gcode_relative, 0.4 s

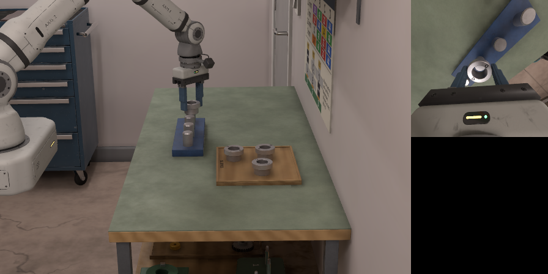R 530 432 103, 0 0 -100, -69 -72 0, 54. Base. Camera 623 -1590 703, -2 94 -33, 100 2 -2

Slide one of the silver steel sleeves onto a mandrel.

G91 G1 X-4.0 Y3.2 Z-18.0 A0.0 B0.0 C0.0 S44.7
